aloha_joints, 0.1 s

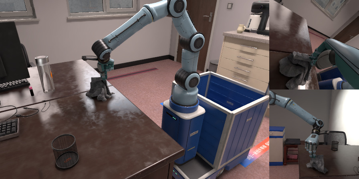R joints 8 1 28 93 -43 80 125, 742 -220 117, -6 -12 -99, -45 -88 14, 0, tips 16 48 148, 29 59 149, 7 60 150, -11 49 68, -26 49 61. Camera 1109 771 558, -46 -77 -45, -86 51 0
[0.137, 0.018, 0.484, 1.619, -0.745, 1.397, 2.188, 0.00, 0.016, 0.048, 0.148, 0.029, 0.059, 0.149, 0.007, 0.060, 0.150, -0.011, 0.049, 0.068, -0.026, 0.049, 0.061]

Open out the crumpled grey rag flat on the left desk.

[0.100, -0.010, 0.431, 1.589, -0.726, 1.458, 2.088, 0.00, 0.019, 0.067, 0.142, 0.026, 0.049, 0.145, 0.007, 0.050, 0.145, -0.012, 0.050, 0.067, -0.025, 0.049, 0.061]
